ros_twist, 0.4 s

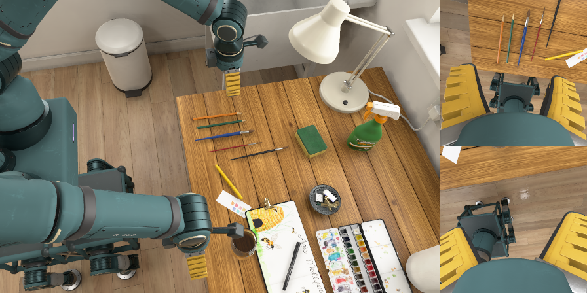R 471 -306 245, 0 0 -100, 0 -100 0, 87. L 632 103 260, 3 0 -100, 0 -100 0, 74. Camera 479 -463 1005, 11 44 -89, 98 -19 2

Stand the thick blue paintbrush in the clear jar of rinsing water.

right_twist: {linear: {x: -0.062, y: -0.018, z: -0.001}, angular: {x: 0.00, y: 0.00, z: 0.00}}
right_gripper: {position: 0.087}
left_twist: {linear: {x: -0.126, y: -0.048, z: -0.182}, angular: {x: 0.00, y: -0.40, z: 0.00}}
left_gripper: {position: 0.025}
